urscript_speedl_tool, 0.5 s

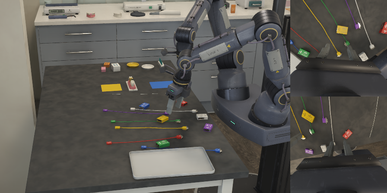R 173 674 1657, 0 100 0, 0 0 100, 31. L 123 710 1485, -17 97 16, 60 -2 80, 58. Camera 1616, 0 41 91, 100 -1 0

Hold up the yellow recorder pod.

speedl(in_tool([0.000, 0.001, 0.000, 0.00, 0.00, 0.00]), a=5) # right
rq_move(183) # right
speedl(in_tool([0.069, 0.020, 0.053, 0.00, 0.03, 0.16]), a=5) # left
rq_move(119) # left
